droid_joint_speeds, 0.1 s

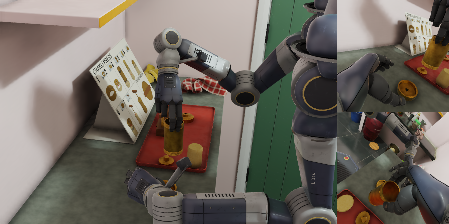R joints 10 46 -33 80 66 -111 -69, 442 -33 988, 0 -1 -100, -41 91 -1, 50, tips 15 14 124, 24 79 126, 7 78 126, -10 43 56, -22 42 51. L joints 2 -2 18 90 70 -72 -32, 441 116 876, 1 -79 -61, -96 16 -23, 85, tips 15 3 124, 21 -97 126, 4 -97 125, -13 -97 122, -28 -98 106. Torso joints 638. Base. Camera 121 926 1511, 30 -85 -44, -94 -35 3

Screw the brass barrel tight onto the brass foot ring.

[-0.51, 0.76, -1.08, -1.12, 0.84, 0.24, -1.27, 0.63, 0.000, 0.000, 0.000, 0.000, 0.000, 0.000, 0.000, 0.000, 0.000, 0.000, 0.000, 0.000, 0.000, 0.000, 0.000, 0.00, 0.00, 0.00, 0.02, 0.00, -0.01, 0.02, 0.11, 0.000, 0.000, 0.000, 0.000, 0.000, 0.000, 0.000, 0.000, 0.000, 0.000, 0.000, 0.000, 0.000, 0.000, 0.000, -0.005, 0.000, 0.000, 0.00]
